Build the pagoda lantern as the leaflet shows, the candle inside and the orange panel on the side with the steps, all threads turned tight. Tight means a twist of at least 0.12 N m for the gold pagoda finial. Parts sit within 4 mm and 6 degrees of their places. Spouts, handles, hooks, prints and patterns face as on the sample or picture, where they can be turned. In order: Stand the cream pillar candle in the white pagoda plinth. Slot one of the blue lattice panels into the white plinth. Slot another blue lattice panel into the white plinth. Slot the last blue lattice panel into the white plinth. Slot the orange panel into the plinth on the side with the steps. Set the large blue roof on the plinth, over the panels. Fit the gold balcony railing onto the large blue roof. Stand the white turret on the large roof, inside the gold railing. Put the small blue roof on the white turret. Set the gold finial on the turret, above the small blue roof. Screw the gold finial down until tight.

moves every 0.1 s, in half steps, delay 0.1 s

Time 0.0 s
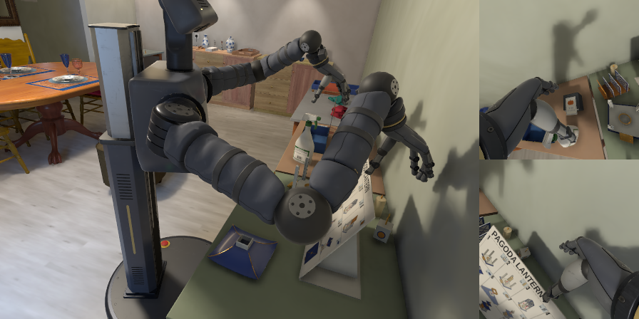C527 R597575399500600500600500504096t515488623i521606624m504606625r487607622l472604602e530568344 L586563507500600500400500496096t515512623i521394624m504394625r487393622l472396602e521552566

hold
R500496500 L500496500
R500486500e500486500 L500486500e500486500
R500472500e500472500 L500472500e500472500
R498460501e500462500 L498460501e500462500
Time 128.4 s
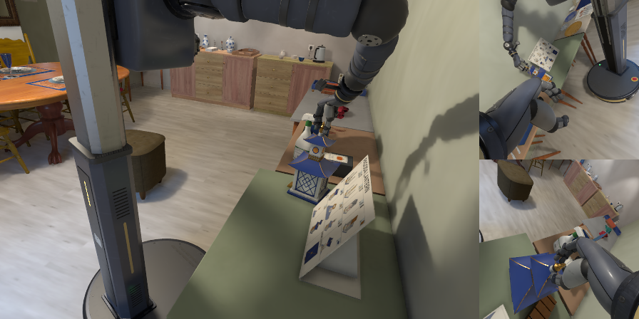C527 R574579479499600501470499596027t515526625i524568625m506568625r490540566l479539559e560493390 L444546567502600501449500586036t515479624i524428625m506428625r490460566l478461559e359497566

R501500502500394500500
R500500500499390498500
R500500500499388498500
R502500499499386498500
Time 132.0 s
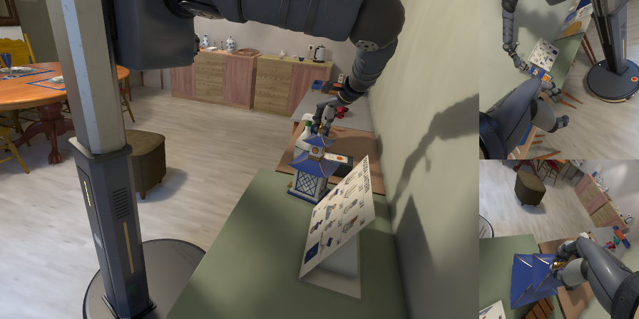C527 R574580478499600501470499596009t514536623i524561625m505560624r490541557l478541552e560495392 L444546567502600501449500586036t515479624i524428625m506428625r490460566l478461559e359497566

R500502503500552500500
R500504503500542500500
R501504502500538500500e504478505
R500504500500538500500
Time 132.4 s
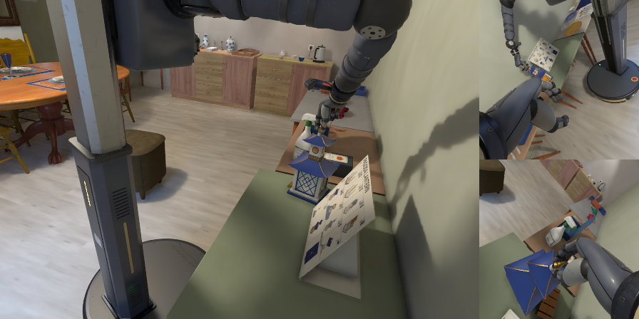C527 R574580478500600501508499600009t514536623i524561625m505560624r490542556l478542551e559490388 L444546567502600501449500586036t515479624i524428625m506428625r490460566l478461559e359496566

R500504500500538500500
R502504499499538498500
R502504499499544498500
R502504499500556500500
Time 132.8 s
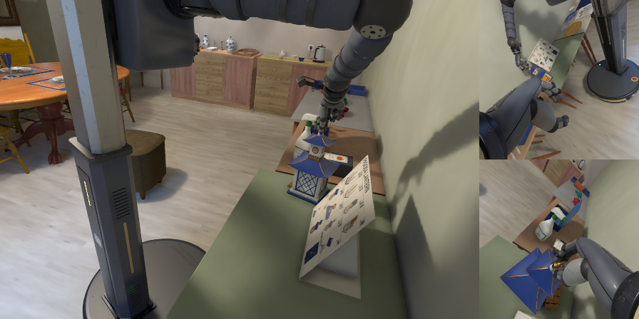C527 R574580478500600501535499594009t514536623i524561625m505560624r490542556l478542551e559490387 L444546567502600501449500586036t515479624i524428625m506428625r490460566l478461559e359497566

R502502499500572500500
R502502499500584500500e507526523
R500504500499596498500
R499504498497608500500i497485494m500491496r500501499e521532574
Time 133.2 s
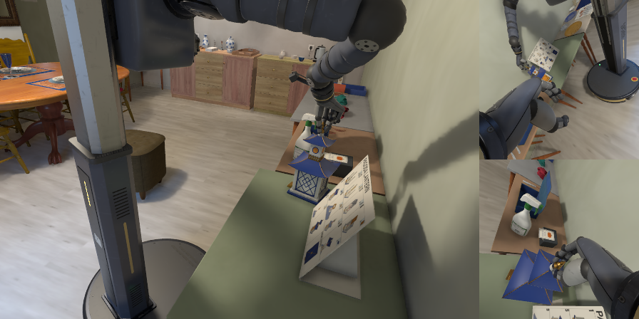C527 R574580478500600502579499562009t514536623i524561625m505560624r490542556l478542551e559495388 L444546567502600501449500586036t515479624i524428625m506428625r490460566l478461559e359497566

R497504500498614501500
R498504501498614501500
R497504500497614503500e509536597
R499504498497614503500
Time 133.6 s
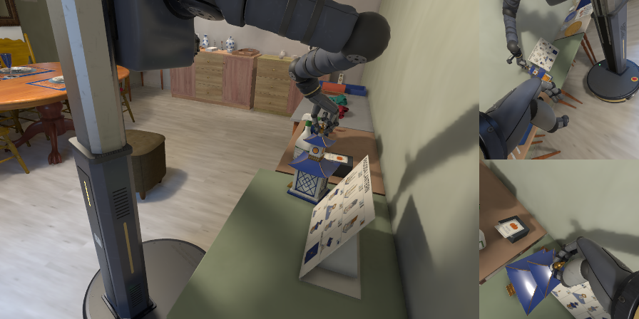C527 R574580478501600501600499495009t514536623i523561625m505560624r490543556l478542551e562503405 L444546567502600501449500586036t515479624i524428625m506428625r490460566l478461559e359497566

R500504500497600500500
R500504500498580501500
R502504499498548501500
R500504497498520501500
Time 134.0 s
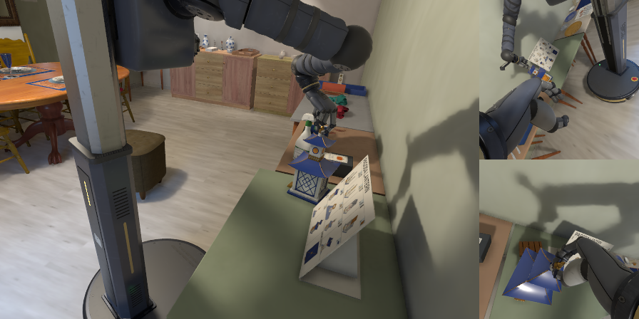C527 R574580478501600501569500427009t514536623i523560625m505560624r490543556l478542551e561510420 L444546567502600501449500586036t515479624i524428625m506428625r490460566l478461559e359497566

hold
hold
Rt504521492i498487495m500492497
R500502500500496503500t502510497i499494498m500496499
R500502500500486503500t500499500i500501500m500501500e503490495
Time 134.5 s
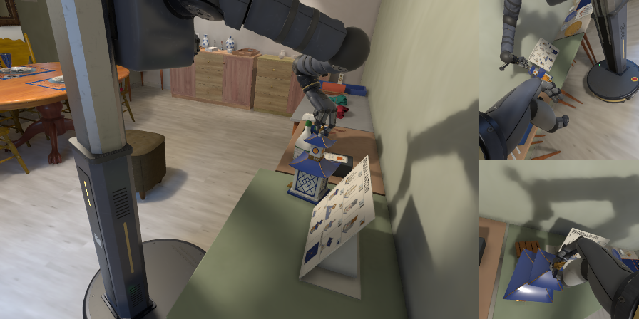C527 R574580478501600500565500424009t514536623i523560625m505560624r490543556l478542551e561511421 L444546567502600501449500586036t515479624i524428625m506428625r490460566l478461559e359497566

R500500500498474501500t500498500i500502500m500502500
R499500498498458501500t500497500i500503500m500503500
R499500498498442501500t500497500i500503500m500504500
R499498498500420500500t500493500i500505500m500506500r500499502l500499501
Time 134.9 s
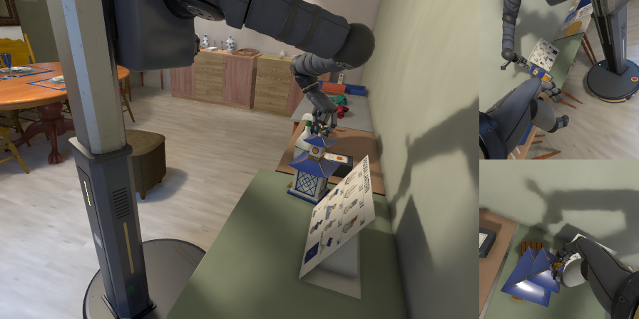C527 R574580478500600500581500442015t514532624i523564625m505562624r490543556l478542551e562508418 L444546567502600501449500586036t515479624i524428625m506428625r490460566l478461559e359497566

R499496498500400500500i500503500r500498506l501498505e500466429
R499496498500392500500i500502500m501503501r500499504l500498504
R500498497502390499500r500498504l501498506
R502498499502390499500t501499501r500499505e483462412
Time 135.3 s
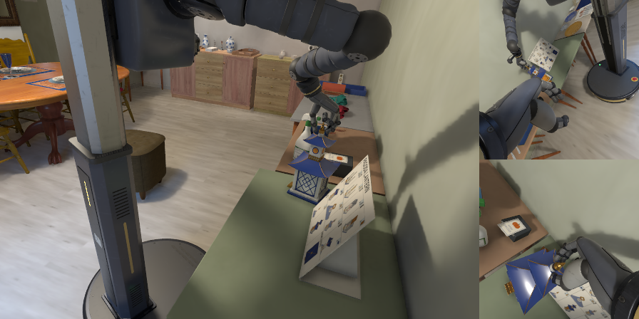C527 R574580478500600500599500510026t514526624i523567625m506568625r490541560l478540555e562502404 L444546567502600501449500586036t515479624i524428625m506428625r490460566l478461559e359497566

R503498500502392499500l501499504
R504498502502398499500r500501503
R504500499500406500500r500500502l500500501e490468467
R502500499501422502500
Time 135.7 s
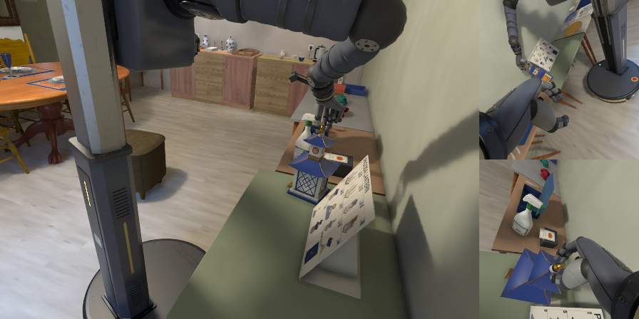C527 R574580478501600500564499577027t515525625i523567625m506568625r490540565l479539559e559495388 L444546567502600501449500586036t515479624i524428625m506428625r490460566l478461559e359497566

R503498500501438502500
R501500502501450502500e509468513
R500498503500458500500
R501498502502462499500
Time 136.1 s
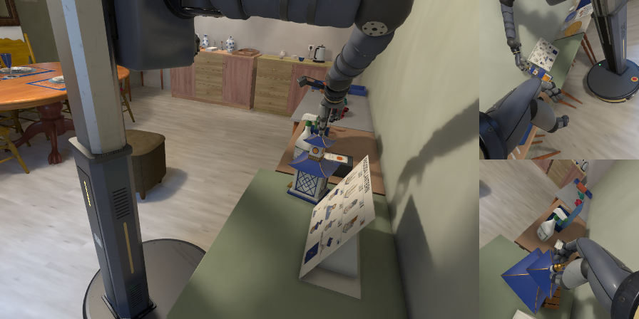C527 R574580478500600501525499597027t515525625i523567625m506568625r490540566l479539559e559489388 L444546567502600501449500586036t515479624i524428625m506428625r490460566l478461559e359497566

R500500500500464500500e501502504
R500500500500464500500
R496500498500462500500e495534494
R499498498500452500500
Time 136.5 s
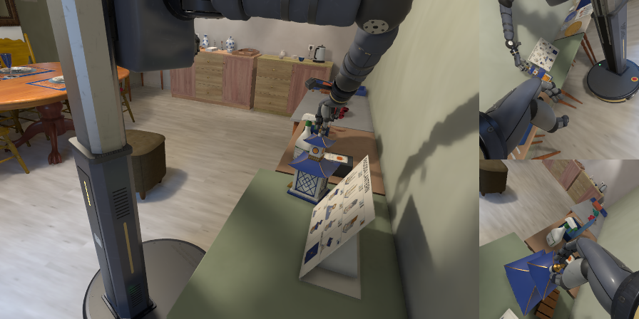C527 R574580478500600501498499600027t515525625i523567625m506568625r490540566l479539559e560488390 L444546567502600501449500586036t515479624i524428625m506428625r490460566l478461559e359497566

R500500497500440500500
R500500503501420502500
R501500502500402500500
R501500502500392500500
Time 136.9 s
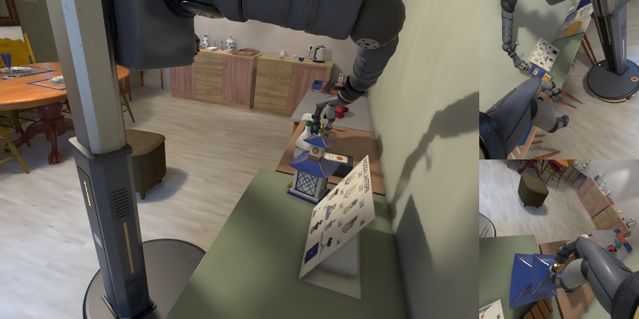C527 R574580478499600501451499587027t515525625i523567625m506568625r490540566l479539559e560495393 L444546567502600501449500586036t515479624i524428625m506428625r490460566l478461559e359496566

R502500499500390500500e519516597
R500500500499390498500
R503500500497390497500
R500500500497390497500e503504602
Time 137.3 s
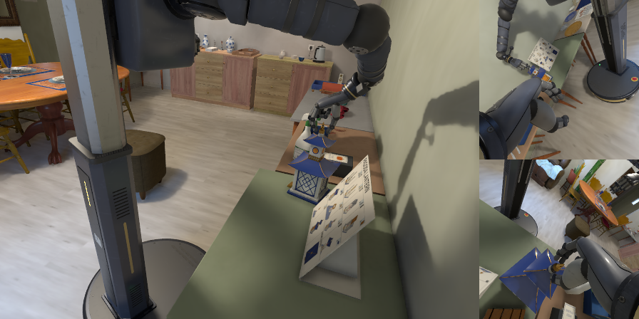C527 R574580478499600501403499525027t515525625i523567625m506568625r490540566l479539559e564499412 L444546567502600501449500586036t515479624i524428625m506428625r490460566l478461559e359497566

R502500499499390498500
R503500500499390498500
R502502499497392497500e494484563
R502500499499408496500
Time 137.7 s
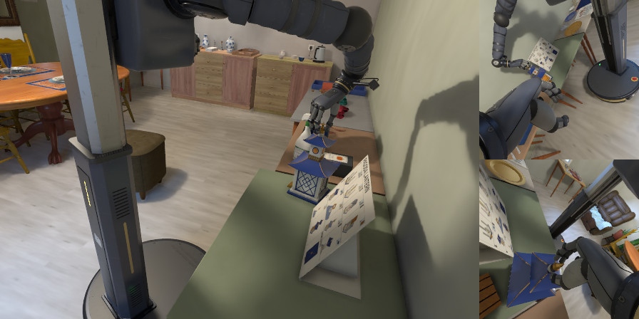C527 R574580479498600501415499448027t515525625i523567625m506568625r490540566l479539559e563500430 L444546567502600501449500586036t515479624i524428625m506428625r490460566l478461559e359497566

R502500499499430496500
R502500499499462498500
R502500499e499492508
hold
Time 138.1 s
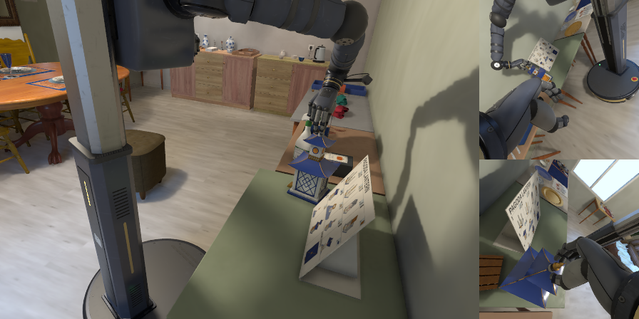C527 R574580478500600500444500417027t515525625i523567625m506568625r490540566l479539559e562497436 L444546567502600501449500586036t515479624i524428625m506428625r490460566l478461559e359497566

hold
Rt500506499i500497500m500496500
Ri500490500m500490500
Rt500506500i500493500m500495500
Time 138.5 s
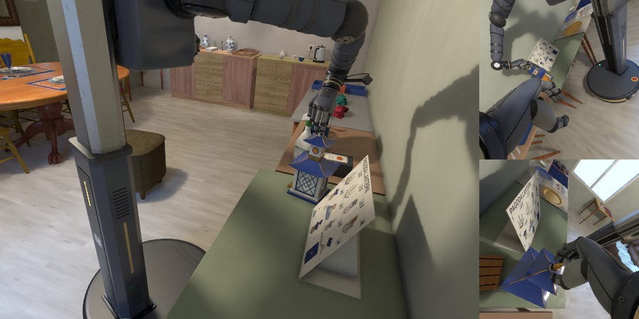C527 R574580478500600500443500418022t515528624i523566625m506566625r490540566l479539559e562497437 L444546567502600501449500586036t515479624i524428625m506428625r490460566l478461559e359497566

Ri500495500m500495500
R500500500500502500500t500498500i500499500m500499500
R500500500500504500500t501506498i499495499m500496499r500501499l500500499
R500500500500512500500t501512496i499493497m500494497r500500497l501500497
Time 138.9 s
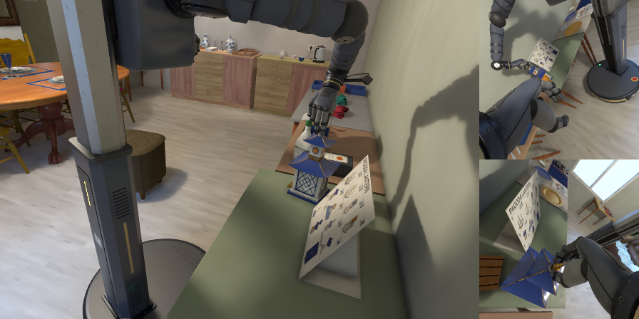C527 R574580478500600500443500418015t515530624i524561626m506560626r490540566l479539559e562497437 L444546567502600501449500586036t515479624i524428625m506428625r490460566l478461559e359497566

R500502500500522500500
R500504500500542500500t501513496i499493497m499494497r500500497l501501497
R500506497500558500500t502516495i499492498m499493497r500500497l501501497
R500506497500560500500t502517495r500500497
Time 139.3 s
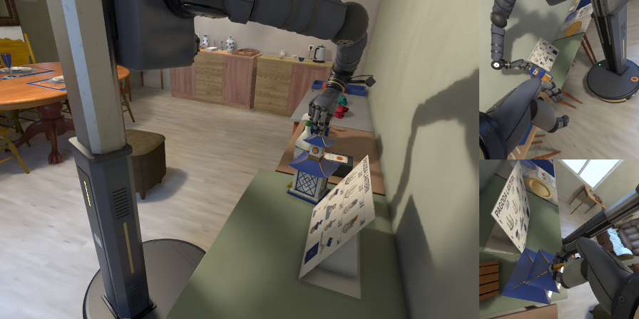C527 R574580478500600500425500433011t515532624i524559625m506558624r490540562l479539556e562498435 L444546567502600501449500586036t515479624i524428625m506428625r490460566l478461559e359497566

R502504499500558500500t502519493i498490496m500492496r500500497l500500498e502502472
R500504500500568500500t503521492i497489496m500490496r500500497l500500498
R500504500500582500500t503524490i497487495m500489495l500500498
R500504497501588502500t503523491r499501498l500501498e504500431
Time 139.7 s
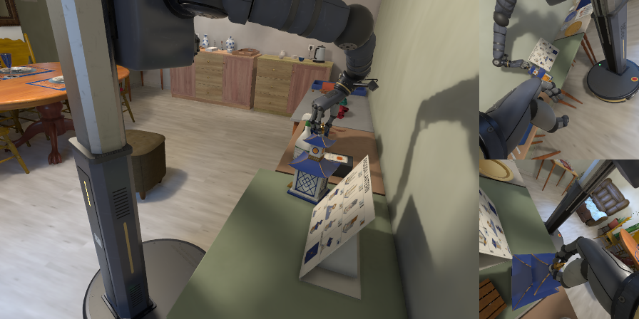C527 R574581478500600499403500476010t515534623i524559625m506558624r491540559l479540553e563499429 L444546567502600501449500586036t515479624i524428625m506428625r490460566l478461559e359496566

R500504497503590500500
R499504498502590499500
R499504498500588500500r500501499l500501499e493490414
R499504498500576500500
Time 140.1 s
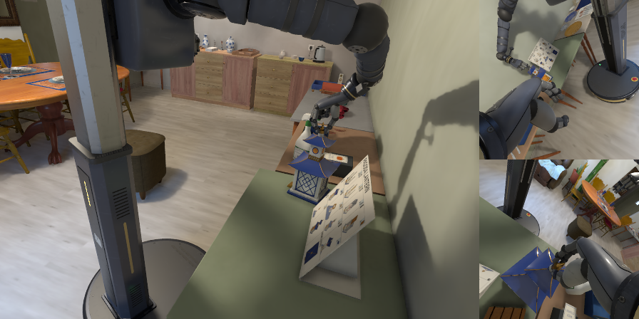C527 R574581478500600500408500540009t515534623i524559625m506558624r490541557l479541552e564499413 L444546567502600501449500586036t515479624i524428625m506428625r490460566l478461559e359497566

R499504498500556500500
R499504498502532499500r500501499
hold
hold
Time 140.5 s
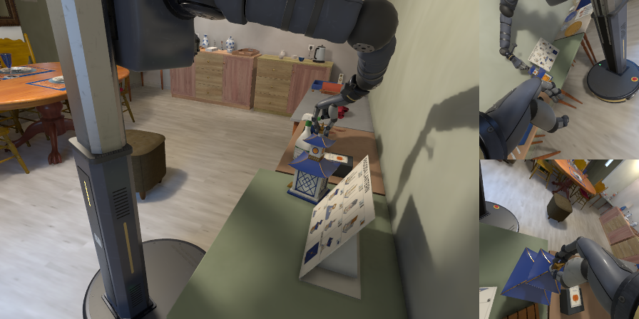C527 R574581478500600500428500569009t515534623i524559625m506558624r490542556l478541551e563497402 L444546567502600501449500586036t515479624i524428625m506428625r490460566l478461559e359497566

hold
R499506498500532500500
R499506498500564500500e490482454
R497504497500578500500
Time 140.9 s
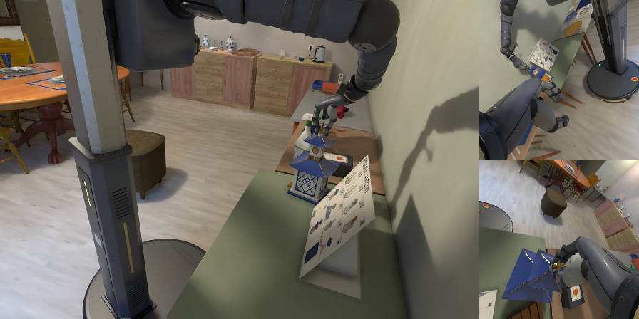C527 R574581478500600500440500580009t515534623i524559625m506558624r490542556l478541551e562497399 L444546567502600501449500586036t515479624i524428625m506428625r490460566l478461559e359497566

R497506497500574500500
R497504500500548500500
R497504500500518500500
hold
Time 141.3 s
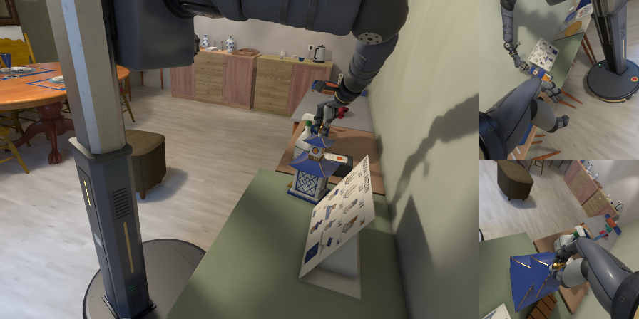C527 R574581478500600500479500598009t515534623i524559625m506558624r490542556l478541551e560493391 L444546567502600501449500586036t515479624i524428625m506428625r490460566l478461559e359496566

hold
R499506498500516500500
R499506498499532498500e502478499
R497506497499540498500
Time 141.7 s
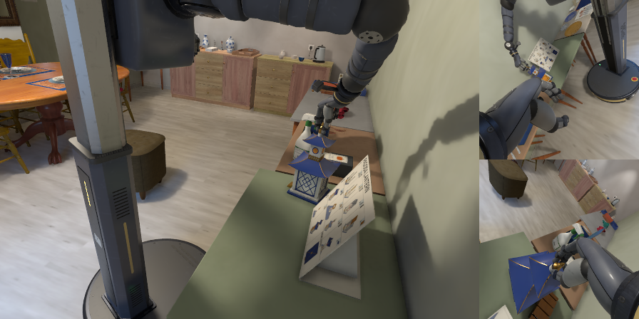C527 R574581478500600500487500599009t515534623i524559625m506558624r490542556l478541551e560492390 L444546567502600501449500586036t515479624i524428625m506428625r490460566l478461559e359496566

R496506498500540500500
R496506498498540501500e496498493
R494506500498538501500
R496506498500538500500e491524484
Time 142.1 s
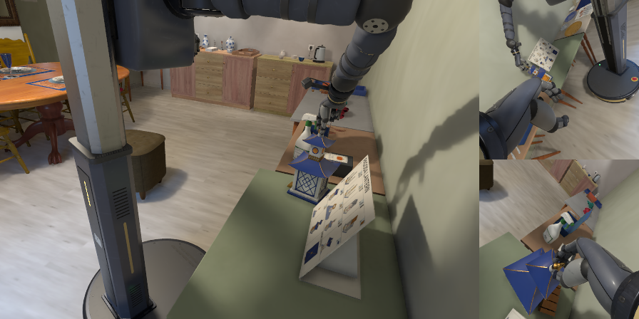C527 R574581478500600500517500599009t515534623i524559625m506558624r490542556l478541551e560488389 L444546567502600501449500586036t515479624i524428625m506428625r490460566l478461559e359497566

R497504500500536500500
R499504498500524500500e492524488
Rt501523491m499490496r500501500
hold
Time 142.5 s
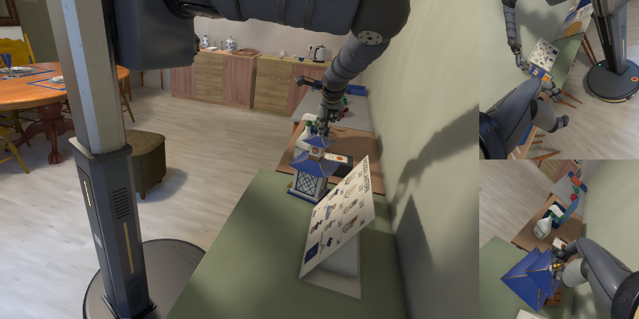C527 R574581478500600501537500593009t515534623i524559625m506558624r490542556l478541551e558492386 L444546567502600501449500586036t515479624i524428625m506428625r490460566l478461559e359497566

hold
R499506498497530500500
R499506498497560500500
R497506500500574500500
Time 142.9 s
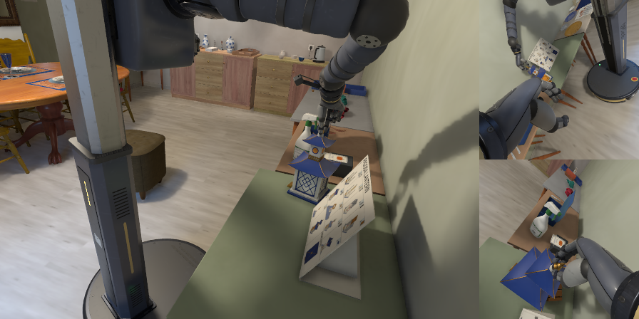C527 R574581478500600500550500586009t513534623i524559625m505558625r490543556l478541551e558494386 L444546567502600501449500586036t515479624i524428625m506428625r490460566l478461559e359497566

R498504501502576499500
R500504500499554498500t506523491m500489495
R500504500499524498500
hold
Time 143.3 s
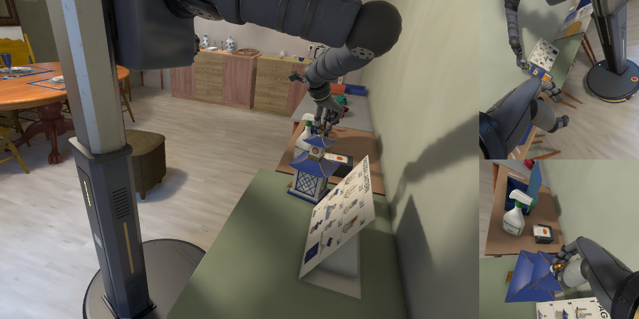C527 R574581478500600500582500557009t511534623i524558625m505558625r490543556l478541551e559499390 L444546567502600501449500586036t515479624i524428625m506428625r490460566l478461559e359497566

hold
R499502498498496501500t507520493i498489496m500490496
R497502500498492501500t503508497i499495498m500496498
R498500501500482500500t500499500i500501500m500501500
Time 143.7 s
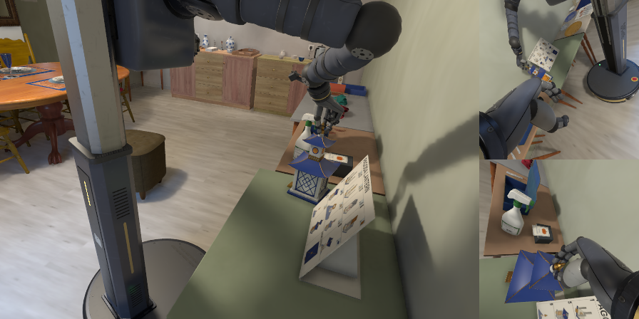C527 R574581478500600500582500557009t512534623i524558625m505558625r490543556l478541551e559499390 L444546567502600501449500586036t515479624i524428625m506428625r490460566l478461559e359497566

R498498501500468500500t499498500i500502500m500502500
R499498498500458500500t499498500i500503500m500503500
R499498498500454500500t499497500i500504500m500504500
R500498500500470500500t501494500i499507500m500508500r500499502l500500502
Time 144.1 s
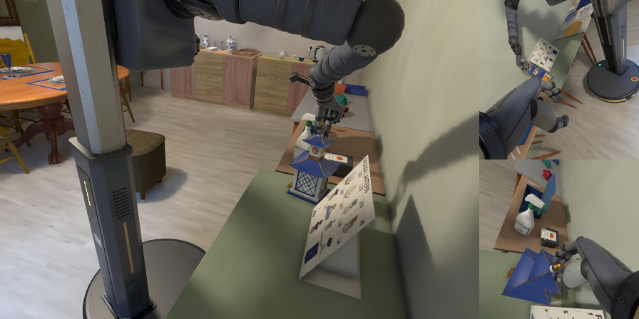C527 R574580478500600500566500575015t511531623i524561625m505561625r490543556l478541551e558497387 L444546567502600501449500586036t515479624i524428625m506428625r490460566l478461559e359497566

R498498501500488500500t503495501m501506500r500498506l500499503
Rr500499505l501498506
R500500500r500499503l500499503
Rt502505500i500497500m501497500r500499505l501499505
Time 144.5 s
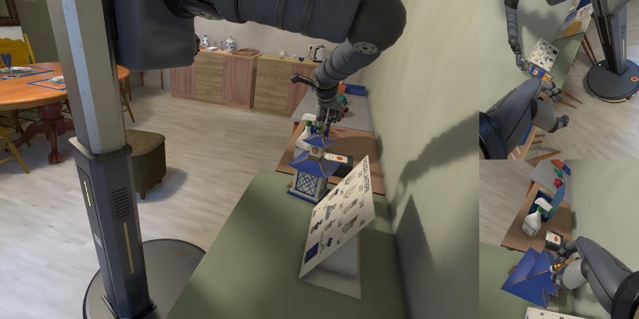C527 R574580478500600500558500581027t514526624i523568625m506568625r490541561l479540555e557496386 L444546567502600501449500586036t515479624i524428625m506428625r490460566l478461559e359497566

R500500500t501506500i500490500m501490500l500499504
R498500501500502500500
Rt500504500i500495500m500495500
R498500501500502500500t500499500m500499500
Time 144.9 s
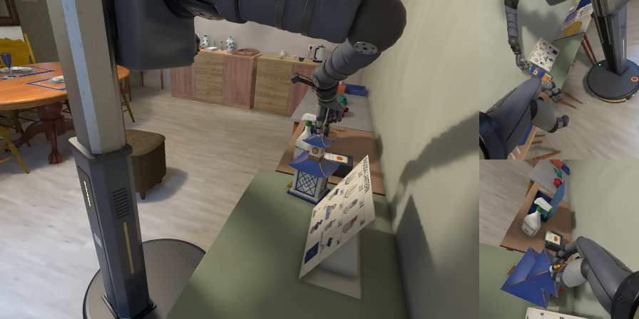C527 R574580478500600500559500581014t515530624i524559625m507560626r490540566l478539560e557496386 L444546567502600501449500586036t515479624i524428625m506428625r490460566l478461559e359497566

Rt501510497i499496499m499496498r500500499l500500499
Rt502520493i498491497m499490496r500500497l501500497
R499500498500502500500t503527489i498487495m499487493
Rt502518494i499492497m500491496r500500497l501501497
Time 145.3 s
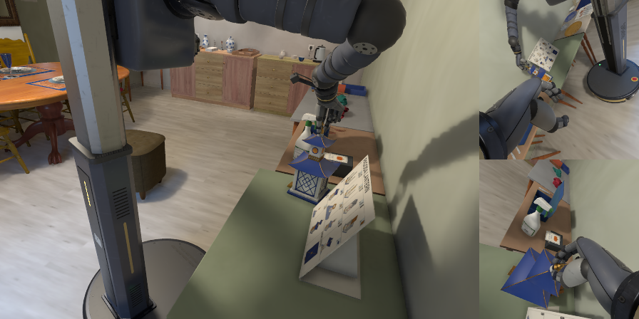C527 R574580478500600500560500580010t515533624i523558625m506559625r490540564l479539558e558496386 L444546567502600501449500586036t515479624i524428625m506428625r490460566l478461559e359497566

R500500500500504500500t502516495r500500497l501501497
R500500500500508500500
R500504500500516500500t502517494r500500497l500500498
R500506500500522500500r500500497l500500498
